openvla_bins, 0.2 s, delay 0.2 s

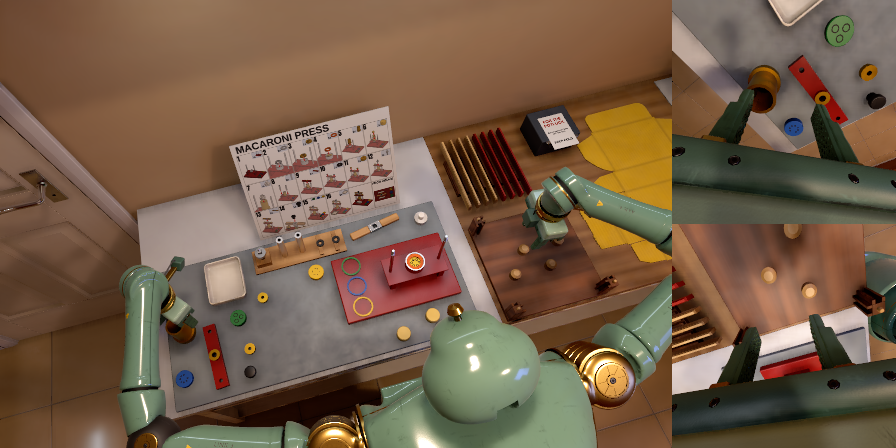R 470 23 1134, 5 44 90, 15 89 -44, 52. L -366 215 1122, 6 44 90, 84 47 -29, 62. Base. Camera 1240, -5 -43 -90

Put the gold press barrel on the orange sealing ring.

128 128 128 128 128 128 121 123 134 136 128 128 127 144 128 128 128
